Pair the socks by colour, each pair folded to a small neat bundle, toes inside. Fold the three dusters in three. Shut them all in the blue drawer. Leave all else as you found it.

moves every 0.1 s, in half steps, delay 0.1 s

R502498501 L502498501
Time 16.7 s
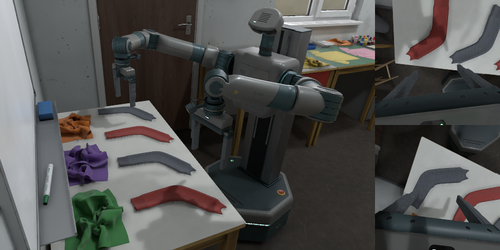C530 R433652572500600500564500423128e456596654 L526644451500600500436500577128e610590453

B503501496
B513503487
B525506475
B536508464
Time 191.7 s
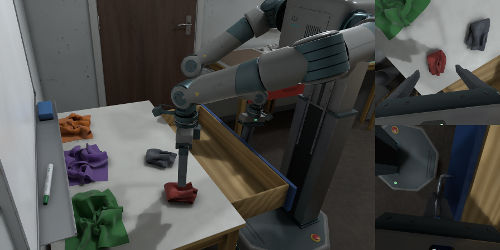C530 R579696546484598492411482458012e515608583 L504647434500600500504500600118e574541402

hold
R502500501503500499510
R502500501500500500505
R501500498500500500504
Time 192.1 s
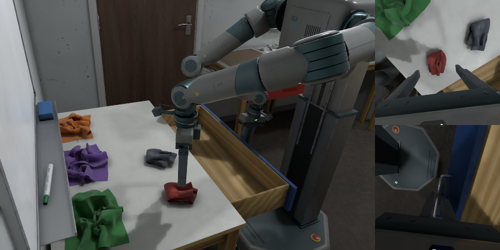C530 R579696547484599493411483458022e514608583 L504647434500600500504500600118e574541402

hold
R500498500
R500498500
R502490501502500501500e501500503
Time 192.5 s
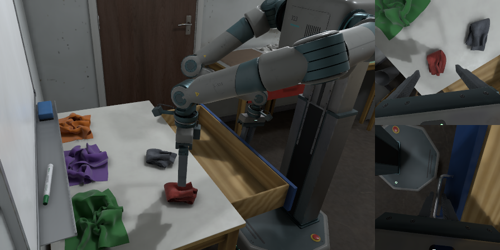C530 R579696546485599493411483458026e514608583 L504647434500600500504500600118e574541402

R506476501506500502500e507510505
R512454498511500505503e512514492
R516434494517500505500e511512463
R516418487524498506500e509502428
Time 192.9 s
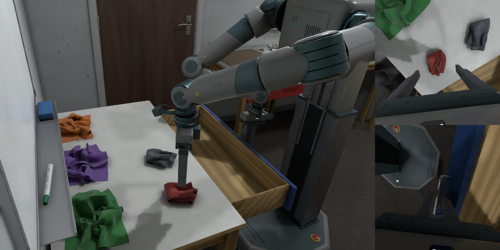C530 R580690546483599498411484458029e516610581 L504646434500600500504500600118e574541402

R518408479530496506500e509496397
R515402474533494503505e505474372
R515402470534490502500e496446351
R509410469529488499509e485416352
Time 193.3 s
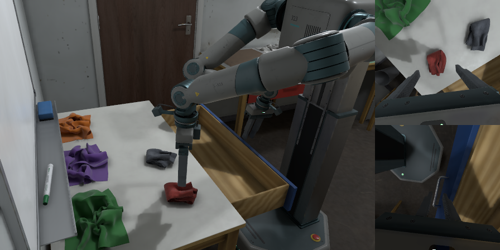C530 R583676542481597513413489453034e517607563 L504647434500600500504500600118e574541402

R498424469519484497500e474398378
R479440467511482494509e462390421
R459452463506480492500e453392467
R441458455502478490509
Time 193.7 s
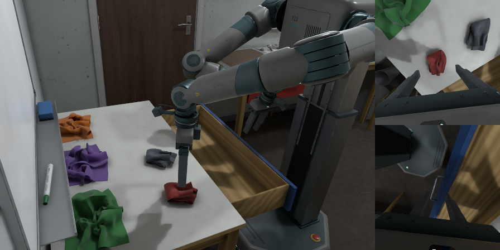C530 R580665537482596519417496444052e512592547 L504647434500600500504500600118e574541402

R426464449499476491500
R416468447498474490509
R414470446495474491500
R414472448494476493505
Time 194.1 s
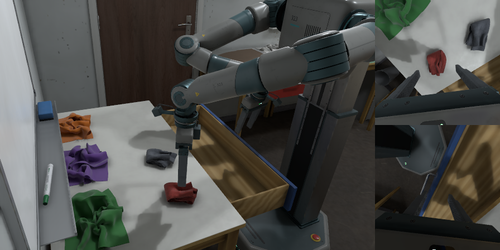C530 R568660528484597517426500433070e504576552 L504647434500600500504500600118e574541402

R416472451494476493500
R416474453494476493504e469424548
R414474452494476493500e471424548
R412476452492478492505e476432551
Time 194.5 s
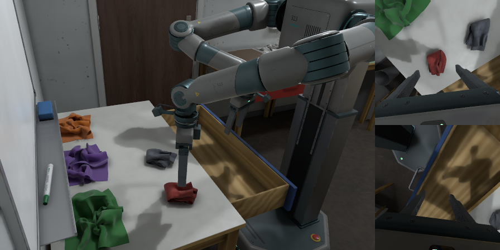C530 R554656520487598512435501424079e498564559 L504647434500600500504500600118e574541402

R410476451492478492500e477436553
R407476452492478492504
R406476451492478492500
R406476449492478492504
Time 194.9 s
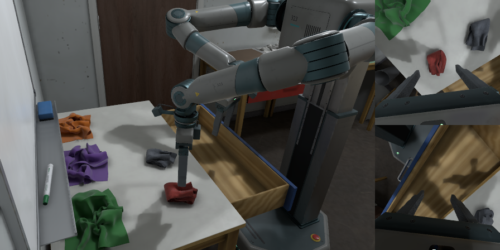C530 R540652512490599507445501416088e495554567 L504647434500600500504500600118e574540402

R406478449492478492500
R406480451493480491505
R406482451493480491500
R406482451495480491504
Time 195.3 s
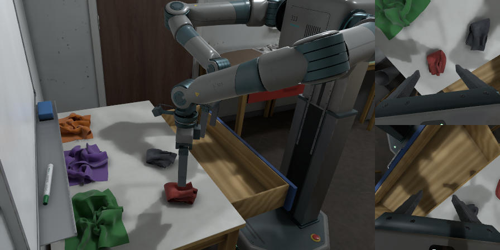C530 R525649504495600503455501411097e494550572 L504647434500600500504500600118e574540402

R407484452494480493500e499484502
R411486453496482494505
R413488454495484496500
R417490456497486497504
